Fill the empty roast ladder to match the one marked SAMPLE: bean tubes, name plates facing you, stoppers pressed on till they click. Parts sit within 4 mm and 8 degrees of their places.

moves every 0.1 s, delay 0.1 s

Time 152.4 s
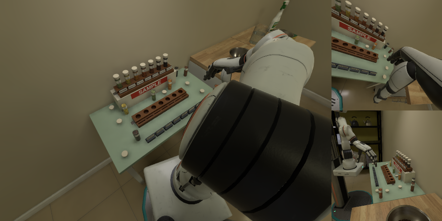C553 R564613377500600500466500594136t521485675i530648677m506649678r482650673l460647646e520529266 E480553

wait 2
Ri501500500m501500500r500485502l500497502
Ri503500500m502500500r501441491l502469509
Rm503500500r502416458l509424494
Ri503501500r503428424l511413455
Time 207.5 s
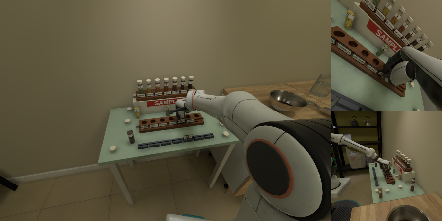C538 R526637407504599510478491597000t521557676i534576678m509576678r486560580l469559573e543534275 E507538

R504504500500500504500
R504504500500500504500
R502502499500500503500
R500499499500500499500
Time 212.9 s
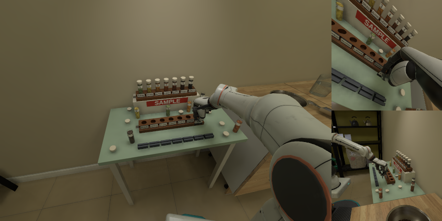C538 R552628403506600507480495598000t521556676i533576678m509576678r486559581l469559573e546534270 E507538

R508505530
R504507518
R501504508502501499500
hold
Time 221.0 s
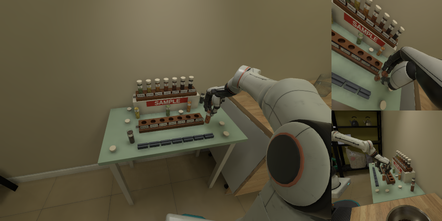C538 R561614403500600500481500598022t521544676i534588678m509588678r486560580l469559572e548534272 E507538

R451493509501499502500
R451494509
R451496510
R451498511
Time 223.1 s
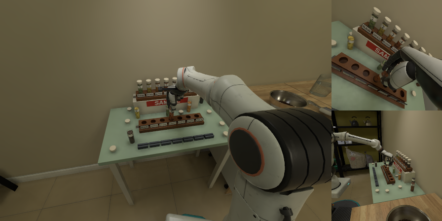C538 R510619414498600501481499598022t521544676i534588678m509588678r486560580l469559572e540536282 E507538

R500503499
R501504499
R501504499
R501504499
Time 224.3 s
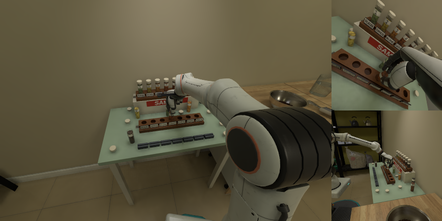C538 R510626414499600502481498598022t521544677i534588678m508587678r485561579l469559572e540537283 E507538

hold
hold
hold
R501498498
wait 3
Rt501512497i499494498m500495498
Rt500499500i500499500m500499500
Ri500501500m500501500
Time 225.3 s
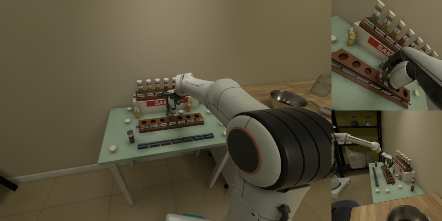C538 R510625414499600502481498598023t521544677i534588678m508588678r485561579l469559572e540536282 E507538

Rt500499500i500502500m500502500
Rt500499500i500503500m500503500
Rt500498500i500503500m500503500
Rt500493500i500507500m500507500r500500504l501498504
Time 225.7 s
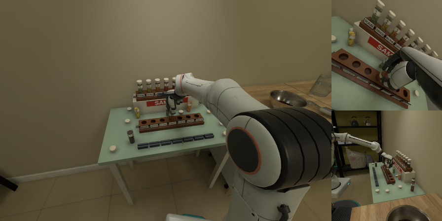C538 R510625414499600502481498598028t521542677i534591678m508590678r485561579l469559572e540536282 E507538

Rt500494500r500498505l500498504
Rr500497510l501497508
Rt500499500l501498506
Ri499500500r500500505l501500505
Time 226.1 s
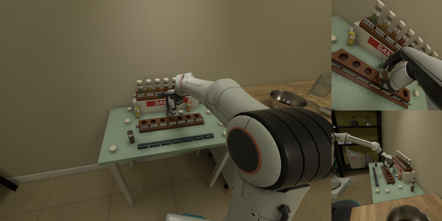C538 R510625414499600502481498598040t521536677i534597678m508597678r485558587l469556579e540536282 E507538

Rr500500503l501500502
R501493499r500500503l501500503
R500482499l500500502
R500477501500504500500r500500502l500500502
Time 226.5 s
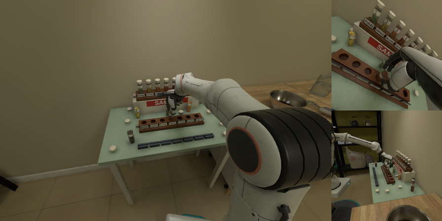C538 R510624414499600502481498598040t521535677i533597678m508597678r486558592l470556583e540536282 E507538

R500481504500510500500
R499488507499514500500r500499501
R497492508499516499500
R497495508500517499500m501500500
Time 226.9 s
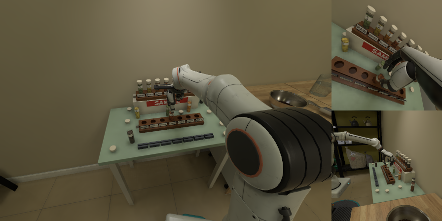C538 R510616416499600501497499600040t521535677i533597678m508597678r486557593l469556584e538537283 E507538

R497497507500518499500
R497499507500518499500
R498499508501517499500
R498499507501517500500
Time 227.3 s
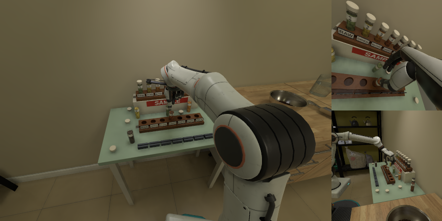C538 R508616420500600501524499597040t521535677i533597678m509597678r486557594l469556584e535539288 E507538

R498499507500518500500
R498500506499518499500
R498501506499517499500
R498501506500517499500
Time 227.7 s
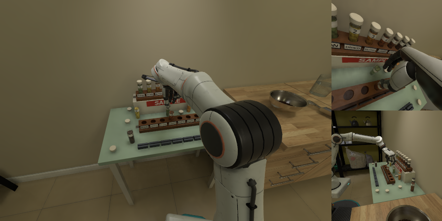C538 R508615423500600501550499587040t521535677i533597678m509597678r486557594l469556584e530543295 E507538

R498501506500518499500
R498501506499517500500
R498502507499517500500
R499502507499517499500
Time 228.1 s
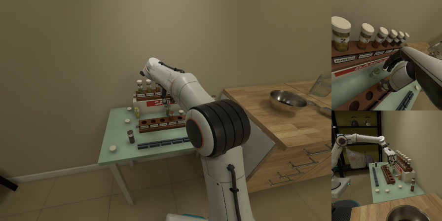C538 R506616426500600501572500570040t521535677i533597678m509597678r486557594l469556584e525549304 E507538

R499502507499517499500
R499502508499517500500
R498503508499518500500
R498505508499518500500
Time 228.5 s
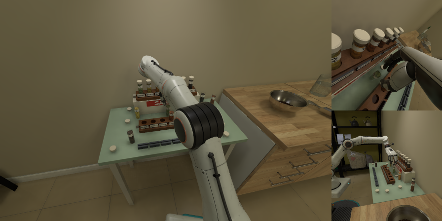C538 R506617430500600500588500548040t521535677i533597678m509597678r486557594l469556584e519560316 E507538

R498508508499517500500
R499508506499512500500
R500505502499505500500
R501500499500501500500
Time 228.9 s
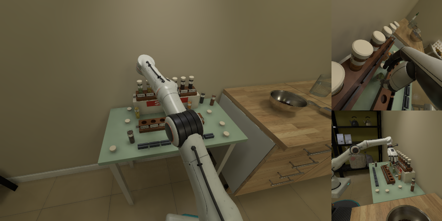C538 R505620433500600500596500527040t521535677i533597678m509597678r486557594l469556584e515574325 E507538

R501499498
hold
hold
hold
R502510498t500504500i500497500m500497500
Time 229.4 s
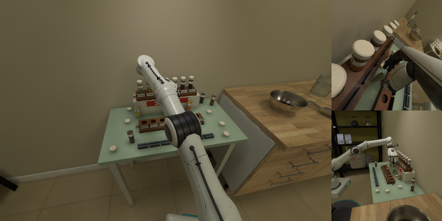C538 R505620433500600500596500527040t521535677i533597678m509597678r486557594l469556584e515574325 E507538

R502520497t500506500i500494500m500495500
R502518498m500495500
R501510499t500505500i500494500m500495500
R501504499500500500500t500505500i500494500m500495500
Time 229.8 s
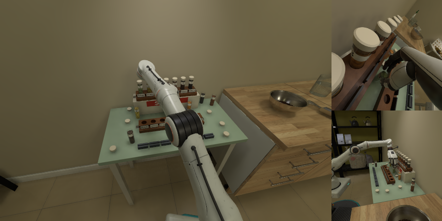C538 R505627433500600500596500527030t521541677i533592678m509592678r486557594l469556584e515571324 E507538

Rt500505500i500494500m500495500
Rt500500499i500500499m500494500
Rt501509497i499496498m499497498r500500499l501500499
Rt502518494i499492497m499494496r500500496l501501496
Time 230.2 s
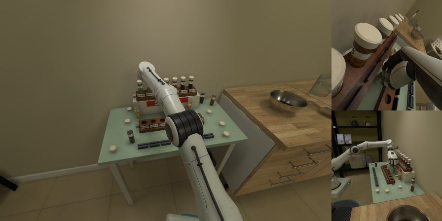C538 R505628433500600500596500527026t521541677i534589678m509587679r486557594l469556584e515571324 E507538

R500497498t502519495
R499488497500497500500t501517496r500500496l501501496
R496477494500494500500i498491498m500494498r500500496l501501497
R488474486501489500500t501516496i498490498m500493498r500501496l501501497
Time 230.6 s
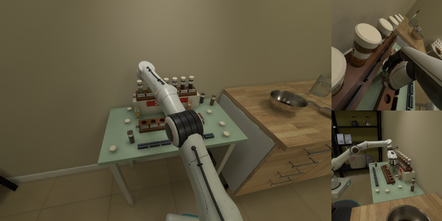C538 R505625432500600499595500530023t521544676i534589678m509588677r486557589l470557580e516569322 E507538

R480477480501484500500t502518495i498489497m500492497r500501496l500501497
R476483478501482501500t502520494i498488496m500491496r500501496l500501497
R475488480501481501500t502522494i498487496m500490496r500501496l500501497
R476492482501481501500i498488496r500501496l500501497
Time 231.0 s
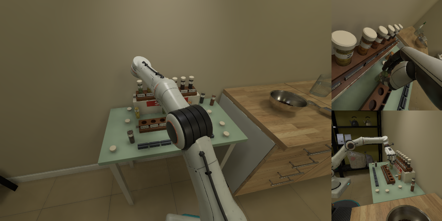C538 R495616425500600500585500552022t521544676i534588678m509588677r486558584l470558576e517555309 E507538

R476494483501481501500t502522493l500501497
R476495483501481501500r500502498
R476495483501482501500
R475496483501482501500
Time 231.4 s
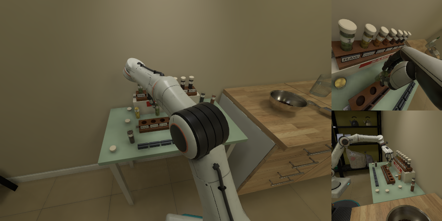C538 R486615418500600501569499573022t521545676i534588678m509588677r486559581l469560573e519548300 E507538

R474497482501481501500r499502499
R473498479501482501500
R472500478501483501500
R477504482500487501500
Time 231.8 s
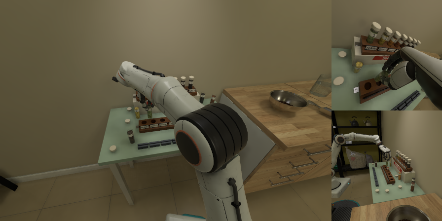C538 R472614409499600502543498590022t521545676i534588678m509588677r486561580l469560572e522542290 E507538

R485507487500492501500
R493505493
R498501497500499501500
hold
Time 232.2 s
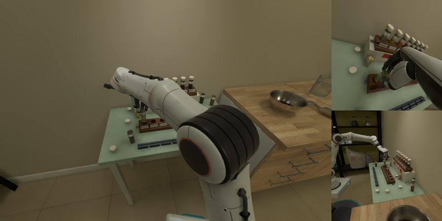C538 R466617405499600503533498594022t521545676i534588678m509588677r485561580l469560572e522541287 E507538

hold
R501499499500500501500
R501500500
R501502500
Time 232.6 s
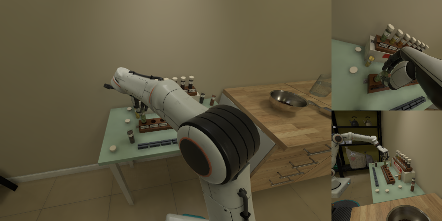C538 R466617405498600502533498595022t521545676i534588678m509588677r485561580l469560572e522541287 E507538

R501504500
R501504499
R501504499
R501504499
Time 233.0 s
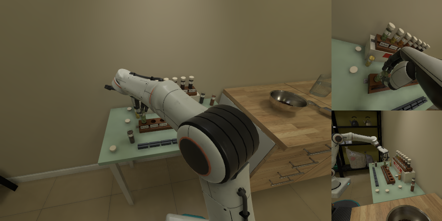C538 R466619405498600502533499594022t521545676i534588678m509588677r485561580l469560572e522541288 E507538

R501504499
R501504499
R501505498
R501505498
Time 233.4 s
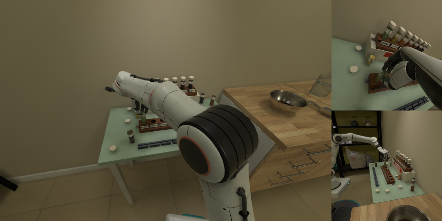C538 R466621405498600502533499595022t521545676i534588678m509588677r485561580l469560572e522541288 E507538

R500504499
R500504499
R501504499
R501504499t503521493i498487496
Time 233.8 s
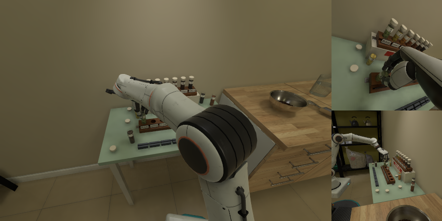C538 R466624405498600502533498595022t521545676i534588678m509588677r485561580l469560572e522542288 E507538

R501504499
R501504499
hold
hold
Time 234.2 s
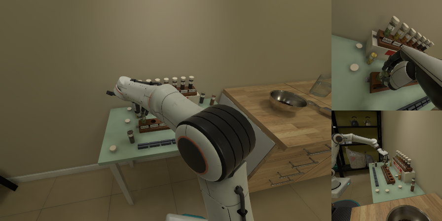C538 R466626405498600502533498594022t521544676i534588678m509588677r485561580l469560572e521542289 E507538

R501500499t502516495i498490497m499493497
Rt501506499i499497499m500498499
Rt500499500i500501500m500501500
Rt500499500i500502500
Rt500499500i500502500m500502500
Rt500498500i500502500m500503500
